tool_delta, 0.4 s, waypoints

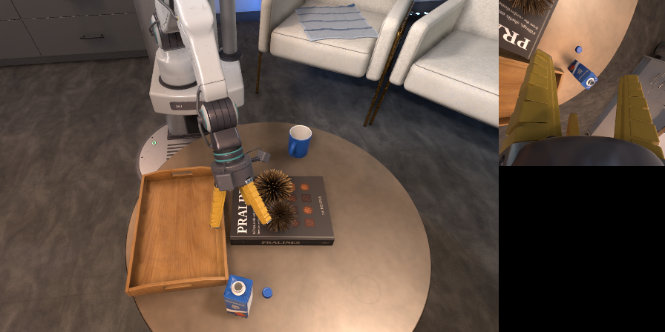R -18 609 375, 19 86 -48, 74 -45 -51, 101. Camera 1258, -1 75 66, 100 1 0

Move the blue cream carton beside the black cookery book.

R443503581490486476500
